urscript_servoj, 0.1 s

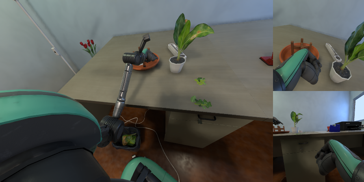R joints -29 1 26 118 108 -53 -58, 350 -235 677, 42 71 -57, 86 -10 51, 0, tips 21 44 81, 18 47 124, 7 44 75, -10 40 66, -22 39 60. L joints 31 12 13 112 14 -67 58, 653 313 878, 63 -48 -61, -65 -76 -8, 0, tips 21 -44 80, 17 -48 124, 6 -44 74, -10 -40 66, -22 -39 60. Torso joints 145. Base. Head 38 36. Camera 180 53 1180, 46 50 -73, 60 -79 -16
servoj([-0.5132, 0.0171, 0.4607, 2.0567, 1.8821, -0.9250, -1.0136]) # right
rq_move(255) # right
set_thumb([0.021, 0.044, 0.081]) # right
set_index([0.018, 0.047, 0.124]) # right
set_middle([0.007, 0.044, 0.075]) # right
set_ring([-0.010, 0.040, 0.066]) # right
set_little([-0.022, 0.039, 0.060]) # right
servoj([0.5495, 0.2038, 0.2192, 1.9601, 0.2434, -1.1682, 1.0052]) # left
rq_move(255) # left
set_thumb([0.021, -0.044, 0.080]) # left
set_index([0.017, -0.048, 0.124]) # left
set_middle([0.006, -0.044, 0.074]) # left
set_ring([-0.010, -0.040, 0.066]) # left
set_little([-0.022, -0.039, 0.060]) # left
set_torso([0.145])
set_base([0.000, 0.000, 0.0000])
set_head([0.6636, 0.6277])

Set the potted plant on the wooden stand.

servoj([-0.5122, 0.0168, 0.4603, 2.0546, 1.8822, -0.9253, -1.0145]) # right
set_thumb([0.022, 0.044, 0.081]) # right
set_ring([-0.010, 0.040, 0.067]) # right
servoj([0.4782, 0.1544, 0.1304, 2.0023, 0.0852, -1.0927, 1.2543]) # left
set_thumb([0.021, -0.044, 0.081]) # left
set_base([0.000, 0.000, -0.0003])
set_head([0.6624, 0.6282])
